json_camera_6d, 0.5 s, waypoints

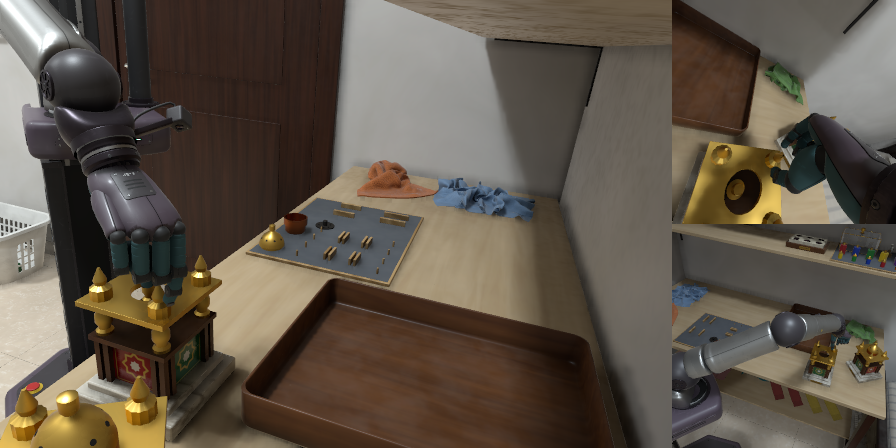R -202 70 546, -8 93 36, 74 30 -61, 19, tips 15 23 124, 15 71 125, 7 43 74, -10 40 66, -21 39 59. Camera 472, 8 -93 -37
{"arm": {"position": [-0.202, 0.070, 0.546], "rotation": [0.672, -0.218, 0.707, 0.736, 0.301, -0.607], "gripper": 0.019, "thumb": [0.015, 0.023, 0.124], "index": [0.015, 0.071, 0.125], "middle": [0.007, 0.043, 0.074], "ring": [-0.010, 0.040, 0.066], "little": [-0.021, 0.039, 0.059]}}

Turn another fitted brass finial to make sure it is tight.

{"arm": {"position": [-0.179, 0.028, 0.593], "rotation": [0.806, -0.154, 0.572, 0.587, 0.340, -0.735], "gripper": 0.021, "thumb": [0.014, 0.022, 0.124], "index": [0.015, 0.073, 0.125], "middle": [0.006, 0.043, 0.074], "ring": [-0.010, 0.040, 0.066], "little": [-0.021, 0.039, 0.059]}}
